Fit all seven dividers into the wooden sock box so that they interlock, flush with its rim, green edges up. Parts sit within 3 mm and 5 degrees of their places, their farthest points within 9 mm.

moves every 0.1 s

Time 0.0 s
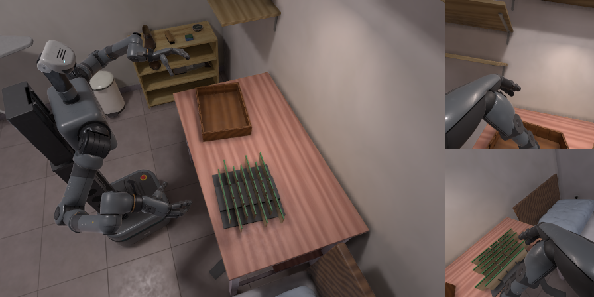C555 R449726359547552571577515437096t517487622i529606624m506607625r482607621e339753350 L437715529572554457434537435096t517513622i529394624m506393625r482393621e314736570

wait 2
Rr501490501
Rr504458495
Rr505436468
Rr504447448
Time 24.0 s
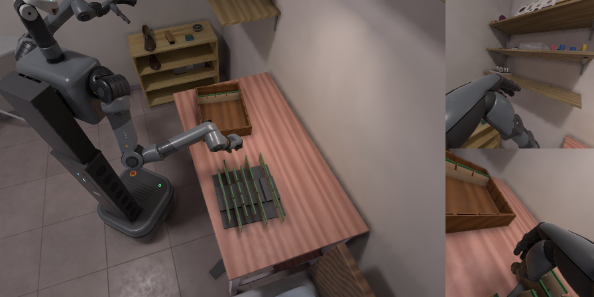C555 R502769437506600506574492567014t517532623i525562625m506562624r487541567e397736406 L376675584584554505482537409096t517513622i529394623m506393625r482393621e251696549

R509499447499515500500
R508500448499514500500
R509500448499514500500
R509499447499515500500
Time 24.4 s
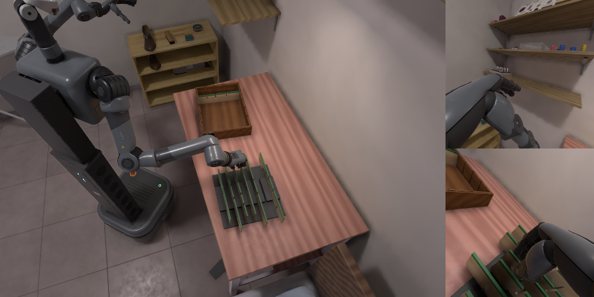C555 R506769413506600503587493549014t517532623i525562625m506562624r487541567e396734402 L376675584584554505482537409096t517513622i529394623m506393625r482393621e251696549

R509500449499514500500e504496496
R509501451500514500500e506497497
R507504460500512500500
R504509472499508500500
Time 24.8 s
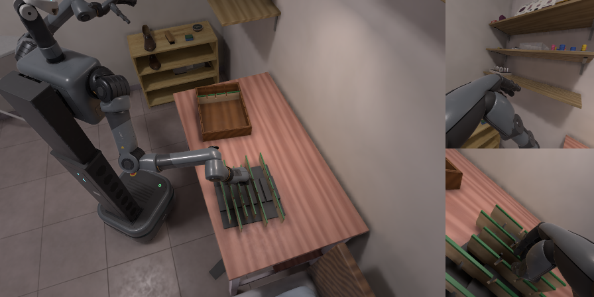C555 R510770394506600502595494531014t517532623i525562625m506562624r487541567e398732400 L376675584584554505482537409096t517513622i529394623m506393625r482393621e251696549

R502510484499504500500
R501509494
R500506500
hold
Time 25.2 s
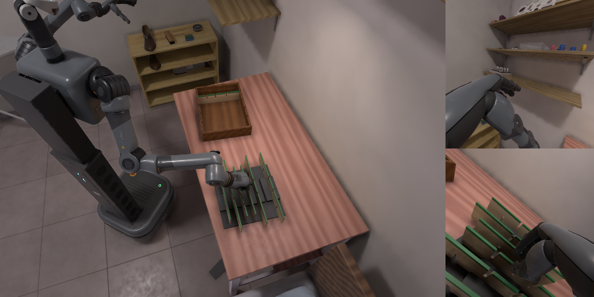C555 R510774391506600502595494529014t517532623i525562625m506562624r487541567e399732400 L376675584584554505482537409096t517513622i529394623m506393625r482393621e251696549

hold
R500500500
hold
R500502500
R499506500
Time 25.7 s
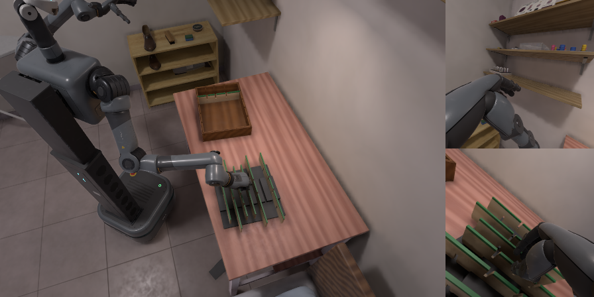C555 R510774391506600501595494529014t517532623i525562625m506562624r487541567e399732400 L376675584584554505482537409096t517513622i529394623m506393625r482393621e251696549

R499510500
R499512500
R500512500
R500509500
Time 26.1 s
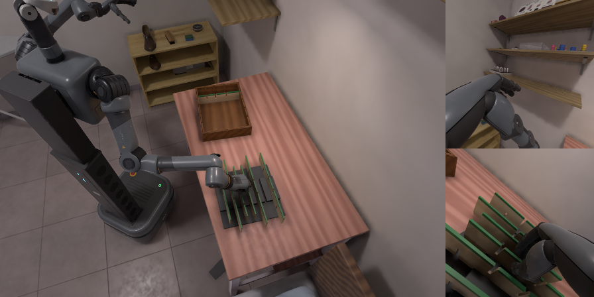C555 R510779391506600502595494529014t517532623i525562625m506562624r487541567e399733401 L376675584584554505482537409096t517513622i529394623m506393625r482393621e251696549

R500505500
R500502500
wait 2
Rt500504500i499494499m500495500
hold
